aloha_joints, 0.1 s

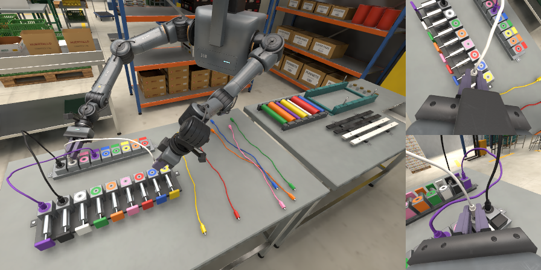R joints 73 36 -113 55 15 7 -86, 789 -259 78, 83 44 -34, 47 -88 0, 14. L joints 51 -18 19 68 27 -106 -98, 681 112 168, 18 -55 -82, -95 -31 0, 14. Torso joints 446. Base. Camera 992 432 678, -67 -35 -65, -51 86 7
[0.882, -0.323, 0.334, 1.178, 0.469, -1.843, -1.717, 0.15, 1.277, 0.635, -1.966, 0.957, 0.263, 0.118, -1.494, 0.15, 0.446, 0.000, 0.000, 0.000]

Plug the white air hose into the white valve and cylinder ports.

[0.882, -0.323, 0.334, 1.179, 0.469, -1.844, -1.717, 0.00, 1.266, 0.631, -1.965, 0.954, 0.262, 0.108, -1.493, 0.00, 0.446, 0.000, 0.000, 0.000]
